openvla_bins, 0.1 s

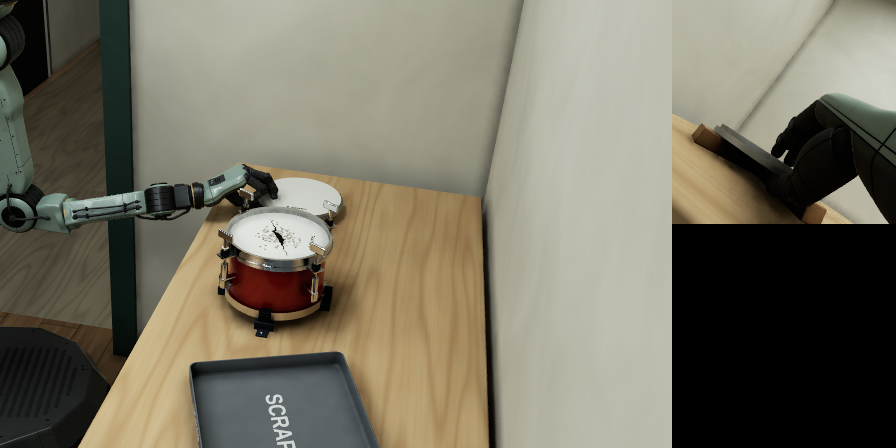R -174 -65 2158, 77 41 49, 59 -76 -27, 22, tips 19 33 149, 31 74 151, 8 74 150, -14 48 80. Base. Camera 1848, 9 -87 -49

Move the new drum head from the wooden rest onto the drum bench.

128 128 128 128 128 128 3 129 137 124 127 124 126 128 124 126 128 128 127 128 128 128
